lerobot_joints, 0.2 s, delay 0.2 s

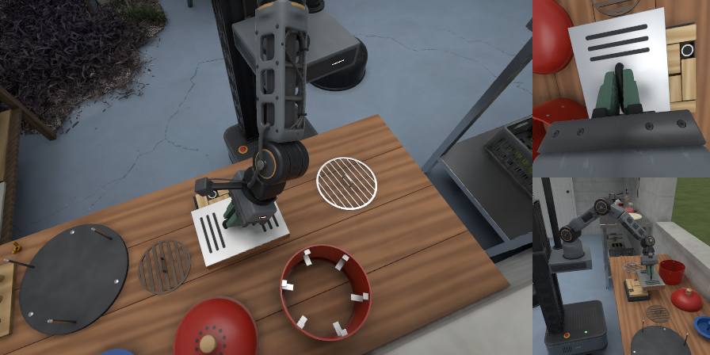R joints 29 47 85 -48 44 -80, 513 -356 887, -5 -55 -83, -100 8 1, 10. Torso joints 491. Base. Camera 742 -362 1434, -46 17 -87, 44 90 -6
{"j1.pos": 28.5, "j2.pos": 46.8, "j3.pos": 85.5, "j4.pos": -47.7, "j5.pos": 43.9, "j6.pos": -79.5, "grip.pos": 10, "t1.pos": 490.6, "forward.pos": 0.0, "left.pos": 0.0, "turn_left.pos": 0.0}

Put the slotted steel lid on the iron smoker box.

{"j1.pos": 28.9, "j2.pos": 46.0, "j3.pos": 87.5, "j4.pos": -48.6, "j5.pos": 43.0, "j6.pos": -78.7, "grip.pos": 0, "t1.pos": 490.7, "forward.pos": 0.0, "left.pos": 0.0, "turn_left.pos": 0.0}
